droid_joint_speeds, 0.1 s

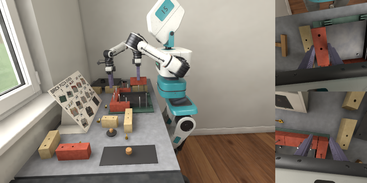R joints 115 15 -118 78 -61 77 54, 520 -81 110, 0 0 -100, -1 -100 0, 59. L joints 121 -3 -96 99 120 -79 98, 293 -92 160, 0 0 -100, 0 100 0, 44. Torso joints 355. Base. Camera 321 1106 521, -1 -93 -37, -100 3 -3

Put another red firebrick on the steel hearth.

[0.00, 0.00, 0.00, -0.01, 0.00, 0.00, -0.01, 0.54, -0.09, -0.03, -0.10, 0.06, -0.11, 0.11, 0.05, 0.74, -0.001, 0.000, 0.000, 0.00]
